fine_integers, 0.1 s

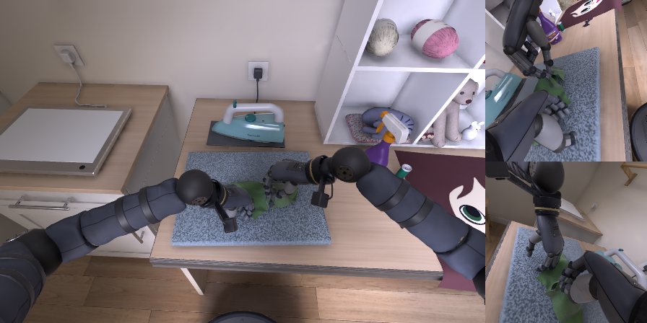R 458 -85 844, -3 18 -98, 54 83 14, 0, tips 16 44 122, 23 56 125, 5 55 125, -10 43 56, -22 41 51. L 414 12 782, -12 4 -99, -59 80 10, 35, tips 15 -22 124, 21 -72 126, 4 -72 125, -13 -72 121, -28 -75 109. Base. Head 0 50. Camera 127 0 1378, 64 0 -77, 0 -100 0
45752,-8520,84353,-8573,-29259,-2568,0,1592,4443,12230,2293,5564,12530,457,5474,12473,-999,4294,5602,-2172,4142,5099,41419,1233,78176,9516,-28864,-1156,3476,1500,-2187,12416,2086,-7157,12552,403,-7170,12540,-1279,-7170,12115,-2800,-7460,10947,0,0,0,-1,8743

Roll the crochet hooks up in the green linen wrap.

45561,-8480,84329,-8465,-29486,-2519,0,1782,6271,11391,2123,4427,12102,491,4458,11951,-1015,4321,5584,-2106,4057,5170,41330,1531,78264,9536,-28846,-1151,3505,1510,-2208,12416,2088,-7209,12620,403,-7110,12512,-1282,-7163,12118,-2793,-7445,10947,-6,-1,-1,-1,8721
